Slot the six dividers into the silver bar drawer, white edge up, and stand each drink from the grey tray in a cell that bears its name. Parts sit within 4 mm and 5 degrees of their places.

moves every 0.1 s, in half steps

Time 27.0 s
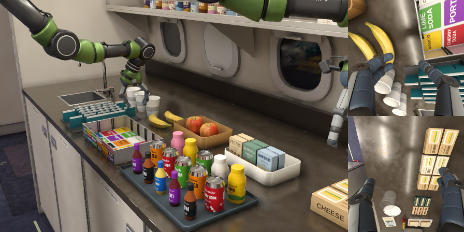C519 R589567426500600500576500566126t500425646i512574647m488574647e517494445 L459615632513599511402514486048t500533646i512468647m488468647e402545575

L489488505507552507500t500487500i500513500m500513500
L484488502505552507500t500487500i500513500m500513500
L480490497505550509500t500487500i500513500m500513500
L475490493503550510500t500495499i500504499m500504499
L473492490500550512500t500486494i500511496m500511496
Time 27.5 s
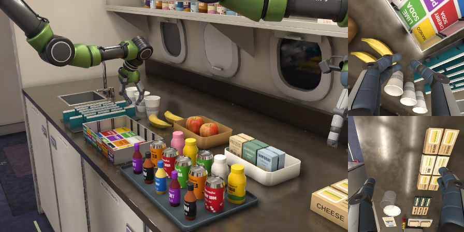C519 R589567426500600500576500566126t500425646i512574647m488574647e517494445 L456613632511599510403509522017t500517645i512483647m488483647e398549571

L471492488498550512500t500497499i500503499m500503499
L471492488496550512500t500488495i500510497m500510497
L471490488496552512500t500482491i500515494m500515494
L471490488496552512500t500502501i500499501m500499501
L471490488496552512500t500497500i500503500m500503500
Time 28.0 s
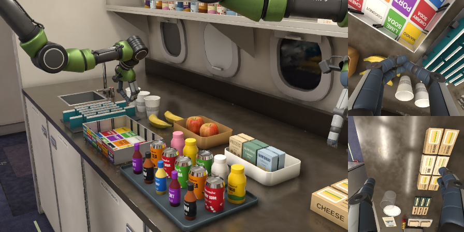C519 R589567426500600500576500566126t500425646i512574647m488574647e517494445 L451612630505600505416502555000t500505641i512493644m488493644e393554566

L472490486495550509500t500511506i500493504m500493504
L471488488495550509500
L475488491495550507500
L480490495497546506500
L486490500498538502500
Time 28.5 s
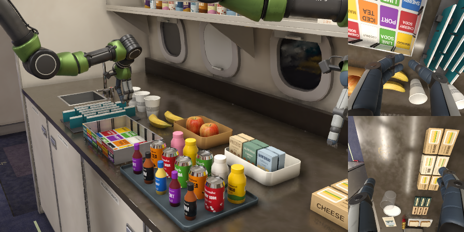C519 R589567425500600500576500566126t500425646i512574647m488574647e517494445 L446610628500600500440500580008t500513645i512488647m488488647e387558562

L490494501498528500500
L494494501500520500500
hold
hold
hold
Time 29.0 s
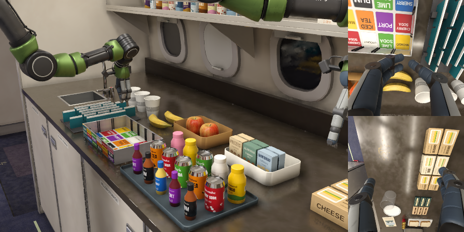C519 R589567426500600500576500566126t500425646i512574647m488574647e517494445 L446609628500600500449500586009t500514645i512488647m488488647e385559561

hold
L496500501
B500501500
B498508500
B493522500
B489538500
B486549499
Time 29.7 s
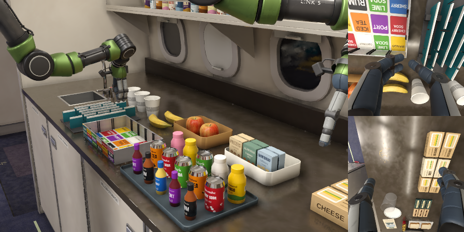C519 R584569429499600501576501565126t500425646i512574647m488574647e510494449 L440609632499600501449499586009t500514645i512488647m488488647e378560565

B485554499
B485552500
B487545500
B491532500
B495516500
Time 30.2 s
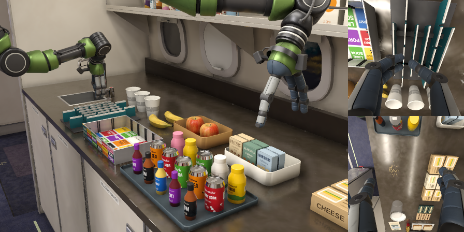C519 R557566445501600499576500565126t500425646i512574647m488574647e488494463 L415609648501600500449501586009t500514645i512488647m488488647e357559580

hold
hold
hold
hold
hold
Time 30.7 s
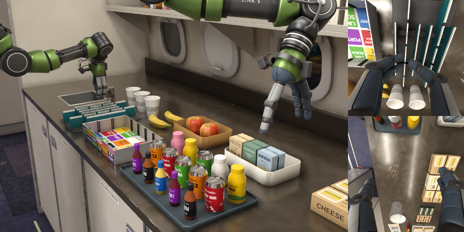C519 R561569443499600500576500565126t500425646i512574647m488574647e488494463 L418609646500600501449499586009t500514645i512488647m488488647e356559580

hold
hold
hold
hold
hold
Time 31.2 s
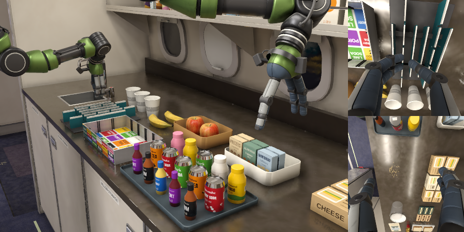C519 R559567445500600500576500565126t500425646i512574647m488574647e487494464 L416609647500600500449500586009t500514645i512488647m488488647e356559580

hold
hold
hold
L504502503
R490496501 L514508504
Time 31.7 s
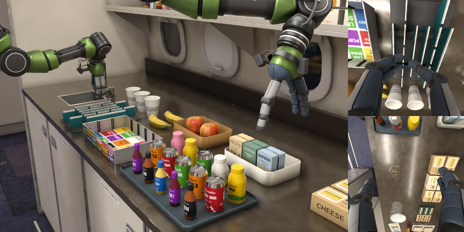C519 R559567444500600500576500565126t500425646i512574647m488574647e487494463 L416609647500600500449500586009t500514645i512488647m488488647e356559580

L522528505
L520550505500498500500
L512572504
L506584501500496500500
L498580500
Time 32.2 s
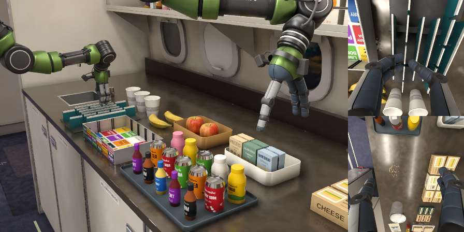C519 R559568444500600500576500565126t500425646i512574647m488574647e487494463 L420619648500600500448500585009t500514645i512488647m488488647e359557582

L496566499
L496546499
L498530500
L498516500
hold
